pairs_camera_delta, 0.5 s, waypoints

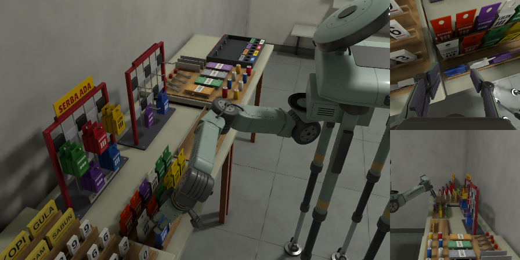R -94 264 1060, -40 52 75, 60 -47 65, 61. Base. Camera 1729, 0 -81 -59

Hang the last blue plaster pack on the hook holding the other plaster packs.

position x=-7 y=+23 z=+17 rotation rx=+0.1 ry=-8.3 rz=-6.1 | base forward=+0 left=+0 turn_left=+0.0
